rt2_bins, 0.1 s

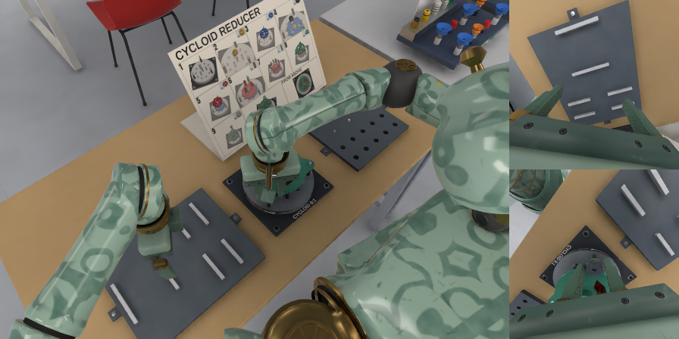R 393 108 89, -1 0 -100, 33 94 0, 35. L 376 347 116, 1 0 -100, 96 -29 1, 110. Base. Camera 66 308 754, 50 -25 -83, -48 -88 -2

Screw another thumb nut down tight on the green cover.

0 128 128 128 130 128 170 173 128 128 128 128 128 128 1 128 128 128
